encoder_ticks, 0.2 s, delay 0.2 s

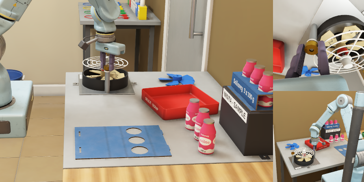R joints 1 29 30 123 -36 40 -7, 437 161 104, -1 0 -100, -71 70 0, 27. Torso joints 515. Base. Camera 319 -1387 572, 14 93 -34, 99 -14 4
2058,2380,2394,3448,1637,2504,1963,27,515,0,0,2048

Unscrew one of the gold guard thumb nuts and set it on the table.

2105,2386,2448,3455,1597,2507,1783,13,515,0,0,2048
